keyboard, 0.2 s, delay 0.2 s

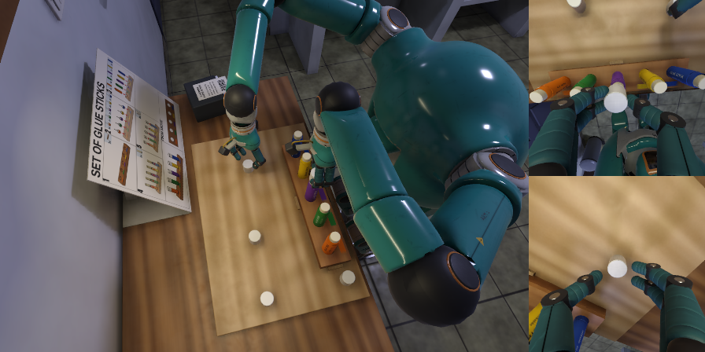R -59 717 458, 1 100 -1, -76 1 65, 40, tips 0 -29 146, 12 29 147, -12 28 147. L 117 608 348, -1 100 -1, -8 0 100, 22, tips 0 20 145, 12 -19 147, -12 -19 146. Base. Camera 780, -1 87 49, 100 1 0

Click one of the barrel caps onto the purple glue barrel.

L> x15 thumb 0 2 1 index 0 -1 1 middle 0 -1 0
